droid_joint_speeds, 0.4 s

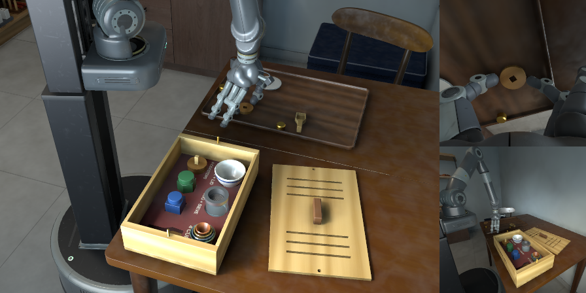R joints -25 34 -14 136 32 16 109, 414 72 16, 1 0 -100, -71 -71 0, 55, tips 0 -40 163, 30 125 157, 0 38 165, -30 119 162. Torso joints 731. Base. Camera 357 -1231 936, -1 77 -64, 100 2 1

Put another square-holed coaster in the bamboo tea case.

[0.02, 0.02, 0.02, 0.00, 0.02, -0.02, -0.01, 0.71, 0.000, 0.014, -0.015, 0.000, 0.000, 0.000, 0.000, -0.018, -0.012, 0.000, 0.006, -0.004, 0.000, 0.000, 0.000, 0.000]
